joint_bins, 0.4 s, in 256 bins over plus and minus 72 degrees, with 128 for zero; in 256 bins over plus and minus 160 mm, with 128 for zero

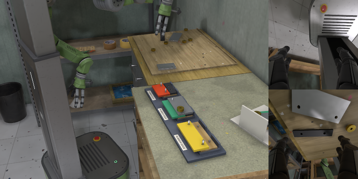R joints -18 37 38 18 147 127 -79, 579 20 923, -21 15 -97, -59 -81 0, 126, tips 18 -77 146, 18 77 145, -18 77 145, -18 -76 145. L joints -6 -25 -3 76 157 86 -111, 59 190 552, -42 0 -91, 0 -100 0, 126, tips 18 74 147, 18 -74 147, -18 -74 147, -18 74 147. Torso joints 743. Base. Camera -379 -1274 1465, 44 74 -50, 84 -53 -5

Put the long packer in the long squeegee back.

128 130 119 130 132 120 132 255 128 128 128 128 128 128 128 128 128 128 128 128 128 128 128 128 128 128 128 255 128 128 128 128 128 128 128 128 128 128 128 128 128 128 128 128
